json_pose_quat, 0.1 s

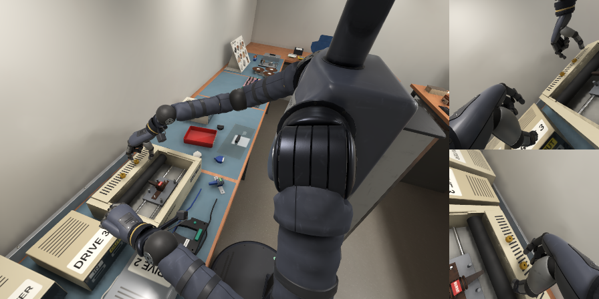R 618 -10 163, 6 -1 -100, 83 55 5, 36, tips 15 12 125, 14 82 126, 6 43 75, -10 40 66, -22 39 59. L 487 261 181, 57 -6 -82, -78 26 -56, 40, tips 15 -9 124, 15 -84 126, 6 -44 74, -10 -40 66, -22 -39 60. Base. Camera 130 491 764, 21 -74 -63, -93 -35 10
{"right": {"position": [0.618, -0.010, 0.163], "rotation": [0.030, 0.472, 0.881, 0.013], "gripper": 0.036, "thumb": [0.015, 0.012, 0.125], "index": [0.014, 0.082, 0.126], "middle": [0.006, 0.043, 0.075], "ring": [-0.010, 0.040, 0.066], "little": [-0.022, 0.039, 0.059]}, "left": {"position": [0.487, 0.261, 0.181], "rotation": [0.220, -0.572, 0.763, -0.204], "gripper": 0.040, "thumb": [0.015, -0.009, 0.124], "index": [0.015, -0.084, 0.126], "middle": [0.006, -0.044, 0.074], "ring": [-0.010, -0.040, 0.066], "little": [-0.022, -0.039, 0.060]}, "base": [0.000, 0.000, 0.000]}

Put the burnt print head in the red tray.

{"right": {"position": [0.601, -0.005, 0.163], "rotation": [0.055, 0.336, 0.940, 0.018], "ring": [-0.010, 0.040, 0.065], "little": [-0.021, 0.039, 0.059]}, "left": {"position": [0.487, 0.262, 0.181], "gripper": 0.039, "index": [0.015, -0.085, 0.126], "little": [-0.021, -0.039, 0.060]}}
